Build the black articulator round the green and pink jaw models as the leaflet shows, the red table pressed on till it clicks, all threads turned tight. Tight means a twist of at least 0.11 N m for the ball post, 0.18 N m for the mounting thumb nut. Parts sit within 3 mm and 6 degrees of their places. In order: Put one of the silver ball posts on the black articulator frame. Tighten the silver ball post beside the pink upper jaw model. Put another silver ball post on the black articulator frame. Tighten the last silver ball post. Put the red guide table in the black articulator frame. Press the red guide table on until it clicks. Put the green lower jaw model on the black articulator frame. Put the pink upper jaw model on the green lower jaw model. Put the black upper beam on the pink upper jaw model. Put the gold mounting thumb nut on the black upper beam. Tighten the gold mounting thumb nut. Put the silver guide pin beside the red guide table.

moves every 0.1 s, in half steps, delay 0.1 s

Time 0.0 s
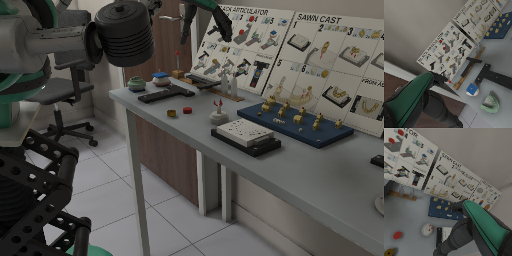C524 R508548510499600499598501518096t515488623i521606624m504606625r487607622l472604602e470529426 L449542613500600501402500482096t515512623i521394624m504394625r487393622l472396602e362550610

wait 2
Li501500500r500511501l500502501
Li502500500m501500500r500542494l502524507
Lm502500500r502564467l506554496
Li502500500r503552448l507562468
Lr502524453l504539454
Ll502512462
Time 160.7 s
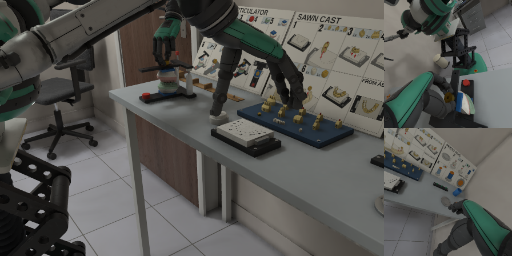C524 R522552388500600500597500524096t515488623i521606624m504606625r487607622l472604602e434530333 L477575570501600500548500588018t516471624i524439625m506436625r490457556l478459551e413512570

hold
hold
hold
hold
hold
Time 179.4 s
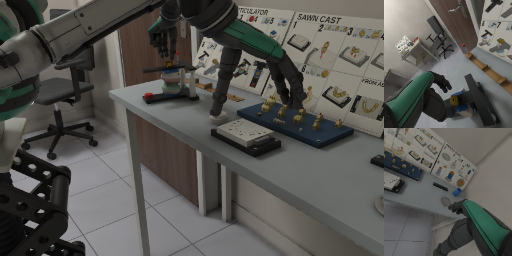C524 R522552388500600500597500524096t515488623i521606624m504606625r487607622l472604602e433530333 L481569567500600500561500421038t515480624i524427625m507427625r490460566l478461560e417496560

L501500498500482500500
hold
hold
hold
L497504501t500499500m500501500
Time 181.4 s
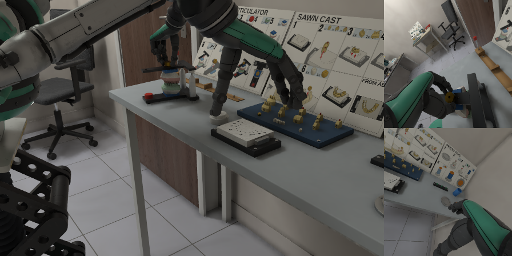C524 R522552388500600500597500524096t515488623i521606624m504606625r487607622l472604602e433530333 L480574567500600500570500429023t515474625i524435625m506436626r490460566l479461560e419498560

L499500502500504500500i500505500m500501499
L500500500500506500500t501493498i499502499m500503498r500500499
L500500500500508500500t502482496i499504498m500506497r500500497l500500498
L501500498500516500500t502475493i498508497m499510496l501500497
L501498498501528498500t501481495i499507498m499508497r500500497
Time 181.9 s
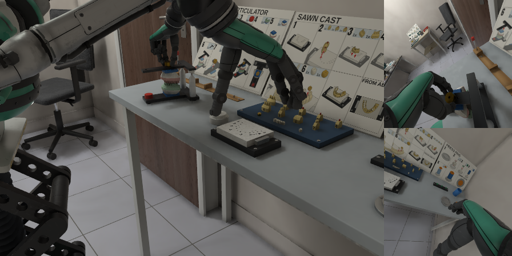C524 R522552388500600500597500524096t515488623i521606624m504606625r487607622l472604602e433530333 L480575567499600500565500424019t515472624i524437625m506438625r490460564l479461558e418498560

L500498500499540497500i499509497m499509496r500500497l501499497
L499500502498548499500e468498520
L500500500500554500500t501482495r499500497l500500498
L500498500500556500500r499500497l500500498
L500498500499556497500t501481494i498510497l500500498
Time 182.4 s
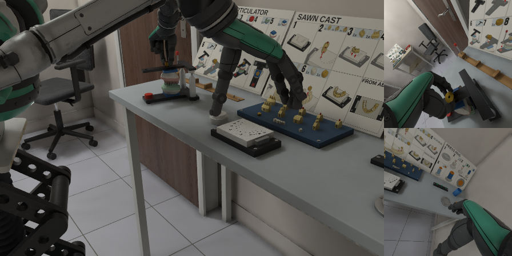C524 R522552388500600500597500524096t515488623i521606624m504606625r487607622l472604602e433530333 L480575568499600500528500404019t515472624i524437625m506439625r490460560l479460554e411497564

L500500500499556497500t501480494m500509496r500499497l500499498
L499500497501556498500l500499498
L499500497500556500500m500510496r500499498
L501500498498552499500t501479493i499511496r500499499l500499498
L500500500498548499500r500499499
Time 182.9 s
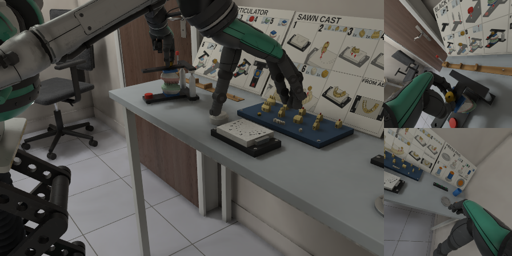C524 R522552388500600500597500524096t515488623i521606624m504606625r487607622l472604602e433530333 L480575568499600500480500402019t515471624i523437625m506439625r490459557l478459552e399498570

L500500500501536498500t500478493
L498500499501518498500r500499499
Li498512497
Lt501477492i498512496m500511495
hold
hold
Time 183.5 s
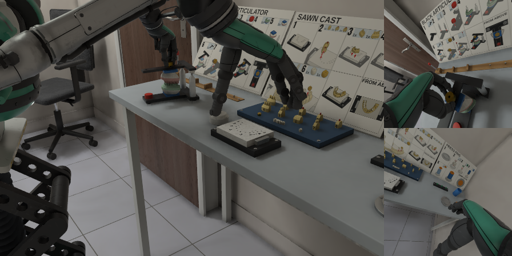C524 R522552388500600500597500524096t515488623i521606624m504606625r487607622l472604602e433530333 L480575568500600500465500406018t515471624i524437625m506439625r490457556l478458551e394500573

L501498498
L502498496
L502498494
L501498492
hold
hold
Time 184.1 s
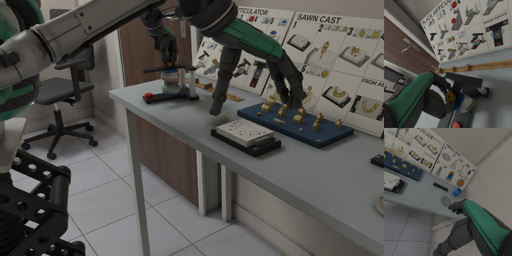C524 R522552388500600500597500524096t515488623i521606624m504606625r487607622l472604602e434530333 L480575567500600500465500406018t514471624i524437625m506438625r490457556l478458551e395500572

hold
L502498496500492500500
L500498496499482502500
L500498496499468502500
L502498496500456500500
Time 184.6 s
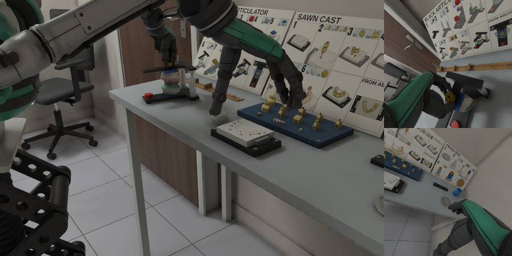C524 R522552388500600500597500524096t515488623i521606624m504606625r487607622l472604602e433530333 L480575567499600500476500403018t514471624i524437625m506438625r490457556l478458551e398498571

L501498498500440500500
L501498498500428500500
L501498498499420502500
L501498498499420502500t505477493i497513496
L501498498501424503500
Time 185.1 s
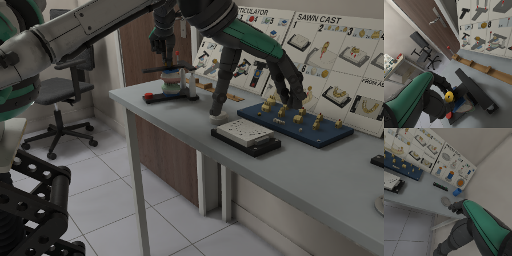C524 R522552388500600500597500524096t515488623i521606624m504606625r487607622l472604602e433530333 L481575567500600500536500407018t513471624i524437625m506438625r490457556l478458551e412496563

L501498498502428501500
L501498498500438500500
L501498498500446500500
L501498498499458502500
L501500498499472502500
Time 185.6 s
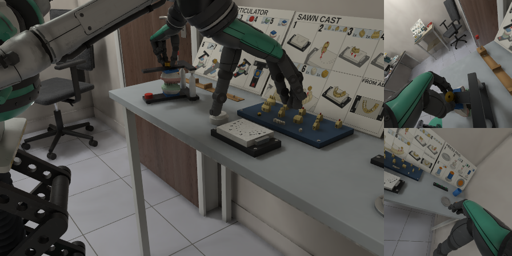C524 R522552388500600500597500524096t515488623i521606624m504606625r487607622l472604602e433530333 L481575566500600500577500437019t515471624i523436625m506438625r490457556l478458551e421499559

L501500498500492500500
L501498498500512500500
L501498498500530500500
L500500500499546497500e476494516
L500500500499560497500
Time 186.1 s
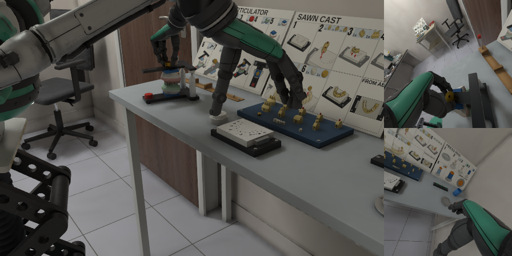C524 R522552388500600500597500524096t515488623i521606624m504606625r487607622l472604602e433530333 L481575566500600500569500428018t516470624i523436626m506438625r490457556l478458551e420499560

L500498500498570499500t500478492i498515495m499512496
L500498500500578500500
L501500498501580498500
L499500497499580497500
L499498497499578497500
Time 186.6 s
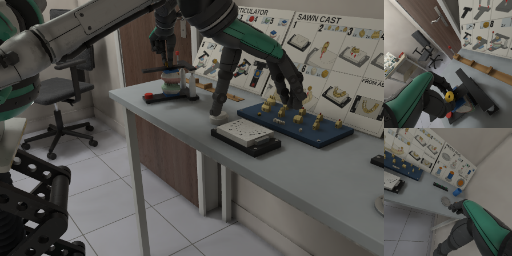C524 R522552388500600500597500524096t515488623i521606624m504606625r487607622l472604602e433530333 L481574567500600500512500401018t516470624i523436626m505439626r490457556l478458551e407496566

L501498498499574497500
L501498498501568498500
L501498498500562500500
L499498497498554499500
L499500497499542497500
